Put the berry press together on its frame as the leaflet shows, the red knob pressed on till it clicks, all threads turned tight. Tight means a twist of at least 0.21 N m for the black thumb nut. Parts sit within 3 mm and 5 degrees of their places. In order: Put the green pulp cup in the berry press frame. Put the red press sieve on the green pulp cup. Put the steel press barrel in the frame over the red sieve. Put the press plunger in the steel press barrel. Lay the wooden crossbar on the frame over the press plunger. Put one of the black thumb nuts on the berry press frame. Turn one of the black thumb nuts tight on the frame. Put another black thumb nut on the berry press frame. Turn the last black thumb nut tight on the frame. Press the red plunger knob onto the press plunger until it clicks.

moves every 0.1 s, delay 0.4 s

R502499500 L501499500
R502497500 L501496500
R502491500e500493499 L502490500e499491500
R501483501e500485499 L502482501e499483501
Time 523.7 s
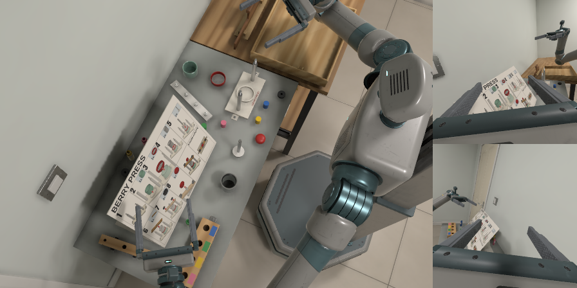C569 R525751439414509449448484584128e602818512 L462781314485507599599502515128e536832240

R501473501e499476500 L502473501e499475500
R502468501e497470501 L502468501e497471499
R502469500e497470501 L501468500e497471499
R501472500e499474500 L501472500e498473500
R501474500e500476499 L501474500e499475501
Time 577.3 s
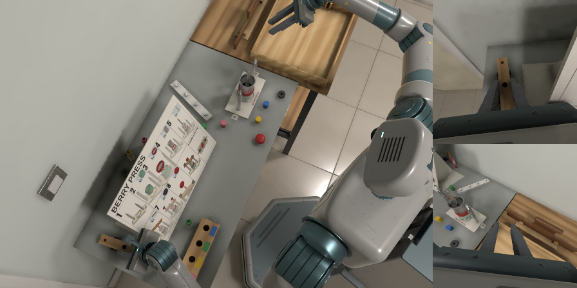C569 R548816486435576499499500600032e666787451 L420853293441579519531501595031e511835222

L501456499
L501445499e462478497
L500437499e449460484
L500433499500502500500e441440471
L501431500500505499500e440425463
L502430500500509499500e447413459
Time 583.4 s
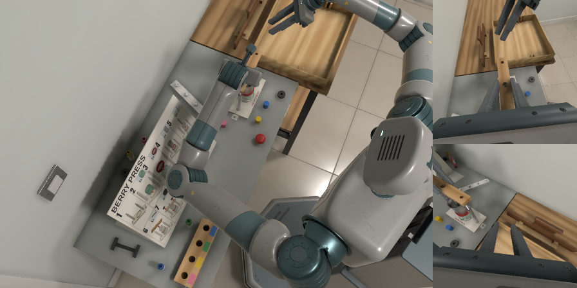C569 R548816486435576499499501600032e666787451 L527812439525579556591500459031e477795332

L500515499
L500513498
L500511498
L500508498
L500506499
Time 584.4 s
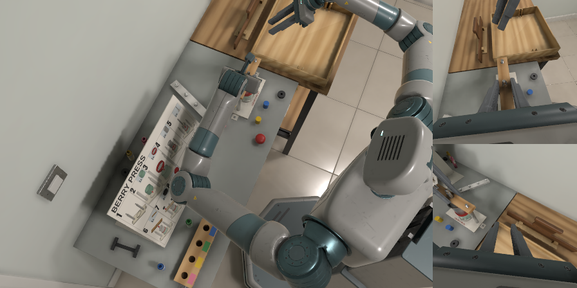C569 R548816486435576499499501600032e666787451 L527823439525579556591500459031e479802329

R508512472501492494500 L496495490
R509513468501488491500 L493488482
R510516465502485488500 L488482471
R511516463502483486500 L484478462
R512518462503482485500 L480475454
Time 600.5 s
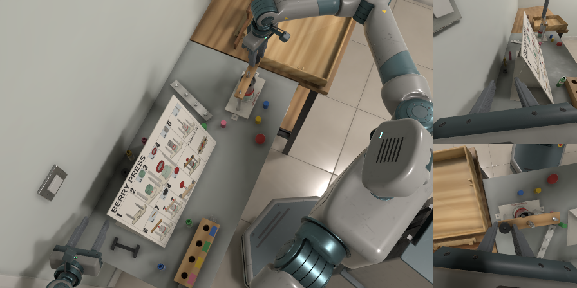C569 R534819453500600500442500419038e619759465 L409810307513557581599500484053e470780205

hold
R501499500500500500462
hold
hold
hold
hold
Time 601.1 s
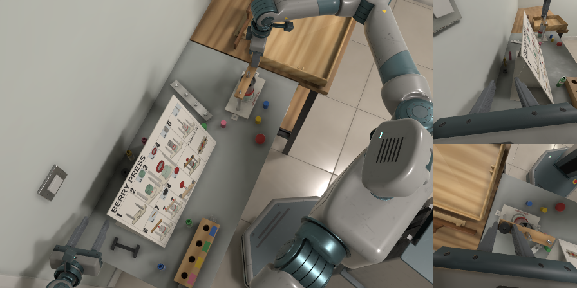C569 R534819453500600500478500402038e619759465 L409810307513557581599500484053e470780205

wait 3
R502499500500504500500
R502499500500523500500
R502499500500545500500
R502499500500561500500
R502499500500567500500
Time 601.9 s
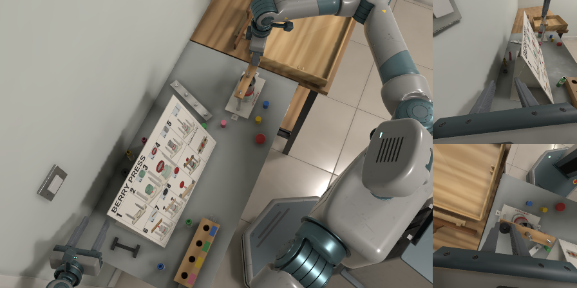C569 R534819453500600500478500402028e618759465 L409810307513557581599500484053e470780205

R502499500500569500500
R502499500500569500500e499500500
R502499500500569500500
R502499500500568500500
R502499500500569500500
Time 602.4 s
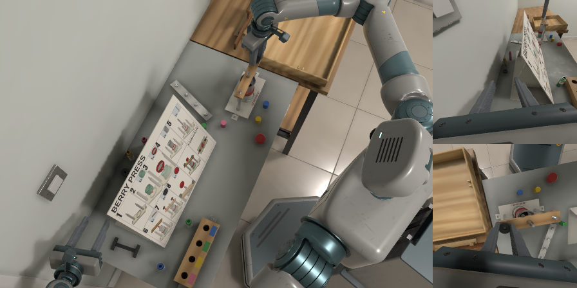C569 R534820453500600500424500434028e618760465 L409810307513557581599500484053e470780205

R502499500500569500500
R502499500500569500500
R502499500500568500500
R503499500500568500500
R503499500500569500500
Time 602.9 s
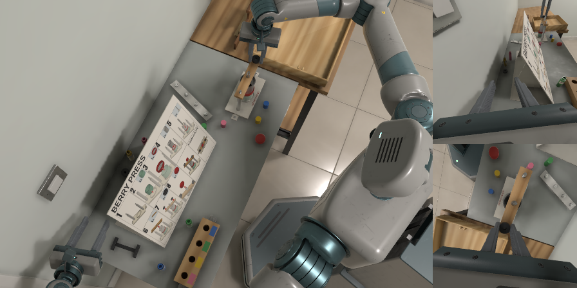C569 R534820453500600500405500532028e619761465 L409810307513557581599500484053e470780205

R503499500500569500500
R503499500500569500500
R503499500500569500500
R503499499500569500500
R503499499499569500500
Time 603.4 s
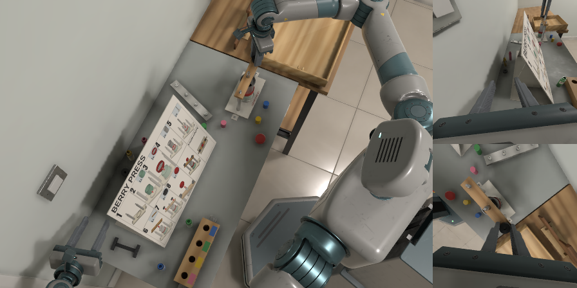C569 R534820453499600500480500598028e618763465 L409810307513557581599500484053e470780205

R503499499499568500500e497503499
R503499499499568500500
R503499499499568500500
R502499499499569500500
R502499499499569500500
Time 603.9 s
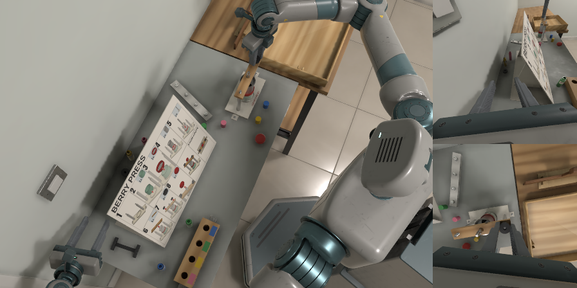C569 R534820453499600500575500566028e618766464 L409810307513557581599500484053e470780205

R502499499499569500500
R502499499500565500500
R502499499500546500500
hold
hold
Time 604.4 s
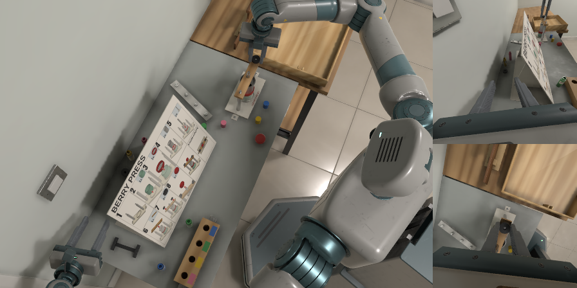C569 R534820453500600500595500469028e618768464 L409810307513557581599500484053e470780205

hold
hold
R502499499500500500510
hold
hold
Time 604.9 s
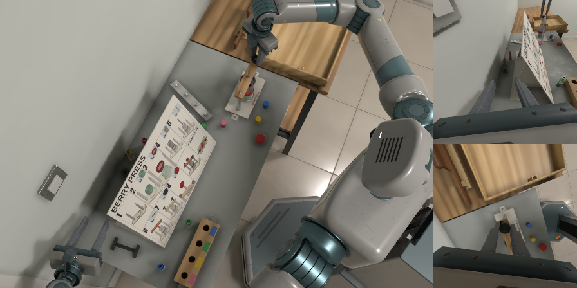C569 R534820453500600500560500420028e617770463 L409810307513557581599500484053e470780205

hold
R501500501499496500500
R501500500499477500500
R501499500500455500500
R501499500500439500500
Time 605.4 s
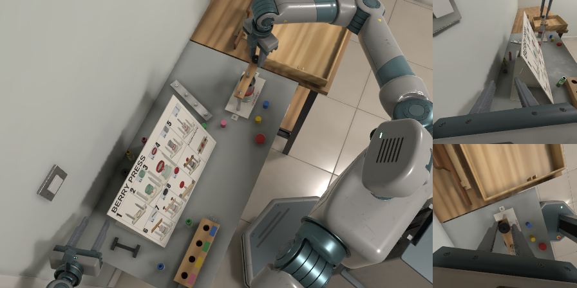C569 R534820453500600500559500420038e617770463 L409810307513557581599500484053e470780205

R501498500500433501500
R501499500500431501500e501490502
R502499500500431500500
R502499501500431500500
R502499501500431500500
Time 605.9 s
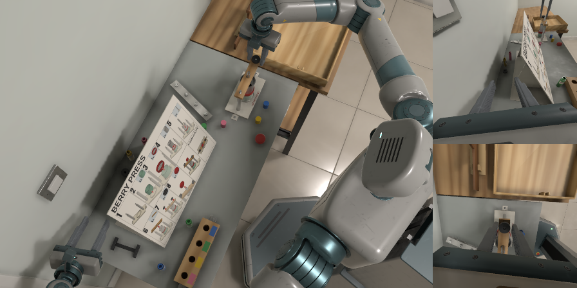C569 R534820453500600500592500461038e617769464 L409810307513557581599500484053e470780205

R502499500500431501500
R502499500500432501500
R501499500500432500500
R501499500500432500500
R501499500500431500500
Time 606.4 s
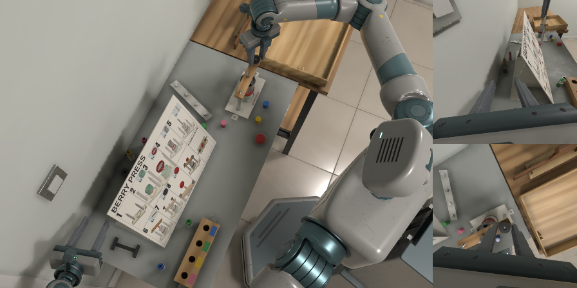C569 R534820453500600500580500560038e618765464 L409810307513557581599500484053e470780205

R501500500499431500500
R502500500500431500500
R501500500500432500500
R501499500500432500500
R501499500500431500500
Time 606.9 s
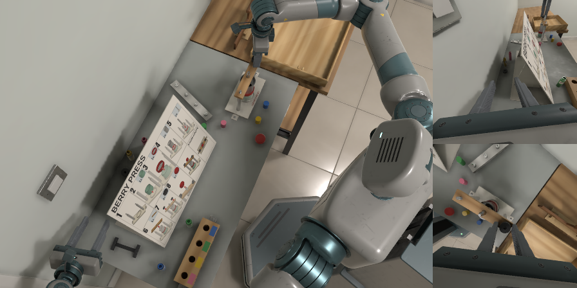C569 R534820453500600500488500599038e618764465 L409810307513557581599500484053e470780205

R501499500500431500500
R502499500500431500500e500493501
R502499500499432500500
R502499500499432500500
R501499500500432500500
